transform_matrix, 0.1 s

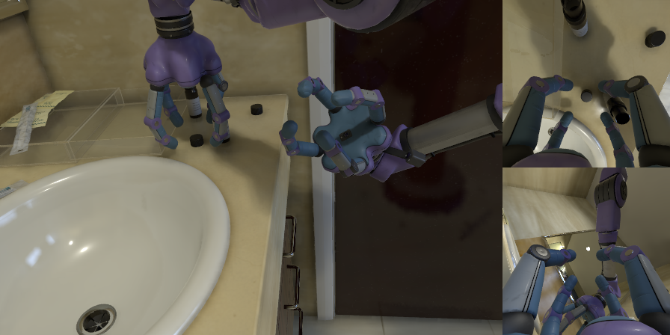R 519 38 908, 0 77 64, 69 -46 55, 60, tips 0 -40 179, 40 0 179, 0 40 179, -40 0 178. L 777 72 840, 12 -6 -99, 1 -100 6, 78, tips 0 44 179, 47 -1 180, -1 -54 179, -58 -1 180. Camera 202 471 1161, 62 -58 -53, -72 -68 -11
right matrix: -0.720 0.694 -0.001 0.519 -0.448 -0.463 0.765 0.038 0.531 0.551 0.644 0.908; gripper: 0.060; thumb: 0.000 -0.040 0.179; index: 0.040 0.000 0.179; middle: 0.000 0.040 0.179; ring: -0.040 0.000 0.178
left matrix: 0.993 0.007 0.119 0.777 0.014 -0.998 -0.060 0.072 0.118 0.061 -0.991 0.840; gripper: 0.078; thumb: 0.000 0.044 0.179; index: 0.047 -0.001 0.180; middle: -0.001 -0.054 0.179; ring: -0.058 -0.001 0.180

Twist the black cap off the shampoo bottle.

right matrix: -0.720 0.694 -0.001 0.519 -0.448 -0.463 0.765 0.038 0.530 0.551 0.644 0.909; gripper: 0.061; thumb: 0.000 -0.040 0.178; index: 0.039 0.000 0.178; ring: -0.041 0.000 0.178
left matrix: 0.991 -0.012 0.132 0.787 -0.001 -0.996 -0.084 0.076 0.132 0.083 -0.988 0.887; gripper: 0.070; index: 0.047 -0.001 0.179; middle: 0.000 -0.045 0.179; ring: -0.047 0.000 0.179
